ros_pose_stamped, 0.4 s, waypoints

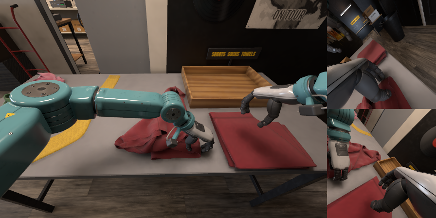R 473 -288 980, 0 0 -100, 94 33 0, 46, tips 15 16 125, 21 77 126, 4 77 125. L 438 -125 845, -1 0 -100, -1 100 0, 36, tips 15 -21 124, 21 -72 125, 4 -72 125. Base. Head 0 43. Camera 189 0 1278, 73 0 -68, 0 -100 0
right_pose: {position: {x: 0.4729, y: -0.2880, z: 0.9798}, orientation: {x: -0.578, y: -0.816, z: 0.001, w: 0.000}}
right_gripper: {position: 0.0459}
right_thumb: {thumb_x: 0.0148, thumb_y: 0.0163, thumb_z: 0.1246}
right_index: {index_x: 0.0213, index_y: 0.0773, index_z: 0.1256}
right_middle: {middle_x: 0.0039, middle_y: 0.0771, middle_z: 0.1252}
left_pose: {position: {x: 0.4376, y: -0.1251, z: 0.8449}, orientation: {x: 0.003, y: -1.000, z: -0.002, w: 0.004}}
left_gripper: {position: 0.0358}
left_thumb: {thumb_x: 0.0149, thumb_y: -0.0214, thumb_z: 0.1243}
left_index: {index_x: 0.0207, index_y: -0.0719, index_z: 0.1250}
left_middle: {middle_x: 0.0042, middle_y: -0.0724, middle_z: 0.1251}
base: {forward: 0.0000, left: 0.0000, turn_left: 0.000}
head: {pan: 0.000, tilt: 0.749}

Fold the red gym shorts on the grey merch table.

right_pose: {position: {x: 0.4737, y: -0.2873, z: 0.9793}, orientation: {x: -0.584, y: -0.812, z: 0.001, w: 0.001}}
right_gripper: {position: 0.0460}
right_thumb: {thumb_x: 0.0147, thumb_y: 0.0163, thumb_z: 0.1246}
right_index: {index_x: 0.0213, index_y: 0.0772, index_z: 0.1256}
right_middle: {middle_x: 0.0040, middle_y: 0.0779, middle_z: 0.1254}
left_pose: {position: {x: 0.4376, y: -0.1251, z: 0.8349}, orientation: {x: 0.003, y: -1.000, z: -0.002, w: 0.004}}
left_gripper: {position: 0.0363}
left_thumb: {thumb_x: 0.0148, thumb_y: -0.0210, thumb_z: 0.1244}
left_index: {index_x: 0.0207, index_y: -0.0721, index_z: 0.1250}
left_middle: {middle_x: 0.0042, middle_y: -0.0717, middle_z: 0.1249}
base: {forward: 0.0002, left: 0.0011, turn_left: 0.000}
head: {pan: -0.003, tilt: 0.749}
